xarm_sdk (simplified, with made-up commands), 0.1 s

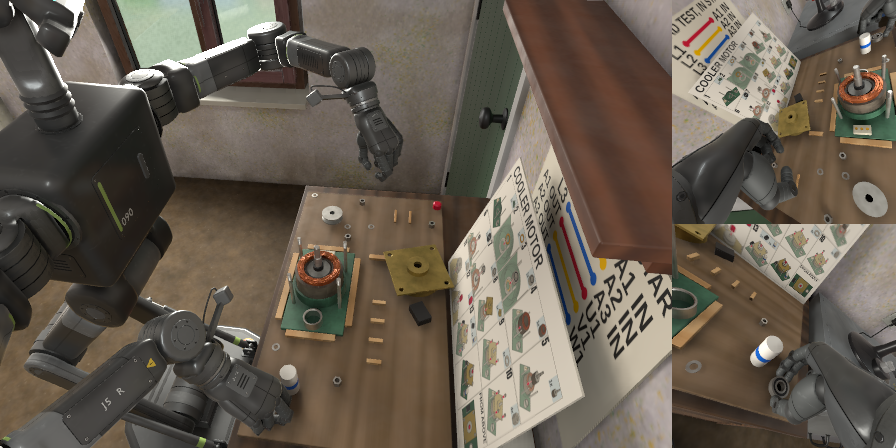R 363 -261 26, 0 0 -100, 99 -17 0, 27, tips 15 25 124, 24 67 125, 6 67 125, -10 41 66, -22 39 59. L 498 205 165, 0 0 -100, -65 76 0, 11, tips 17 -28 106, 17 -65 108, 6 -43 74, -10 -40 66, -21 -39 59. Base. Camera 546 -530 744, -13 70 -70, 99 15 -3
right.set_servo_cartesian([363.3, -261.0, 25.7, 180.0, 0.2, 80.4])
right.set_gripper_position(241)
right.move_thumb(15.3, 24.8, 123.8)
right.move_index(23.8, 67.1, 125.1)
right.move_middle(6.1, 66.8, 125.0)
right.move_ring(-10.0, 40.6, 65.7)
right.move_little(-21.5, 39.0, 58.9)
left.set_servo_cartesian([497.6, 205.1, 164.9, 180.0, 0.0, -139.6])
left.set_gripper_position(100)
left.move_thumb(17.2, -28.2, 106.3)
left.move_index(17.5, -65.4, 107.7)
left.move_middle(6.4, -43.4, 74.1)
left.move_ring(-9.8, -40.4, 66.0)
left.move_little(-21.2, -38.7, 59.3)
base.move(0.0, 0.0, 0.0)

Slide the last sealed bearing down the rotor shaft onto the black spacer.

right.set_servo_cartesian([362.2, -261.2, 24.1, 180.3, 0.3, 80.4])
right.set_gripper_position(83)
right.move_thumb(18.3, 58.0, 111.3)
right.move_index(21.8, 50.6, 119.1)
right.move_middle(5.4, 50.5, 118.1)
right.move_ring(-10.0, 40.6, 63.1)
right.move_little(-20.4, 39.0, 56.4)
left.set_servo_cartesian([497.5, 205.0, 165.0, 180.0, -0.1, -139.6])
left.set_gripper_position(103)
left.move_thumb(17.2, -27.7, 106.3)
left.move_index(17.4, -65.7, 107.6)
left.move_middle(6.4, -43.4, 73.6)
left.move_ring(-9.9, -40.4, 65.7)
left.move_little(-20.9, -38.6, 59.2)
base.move(-0.1, 0.0, 0.0)
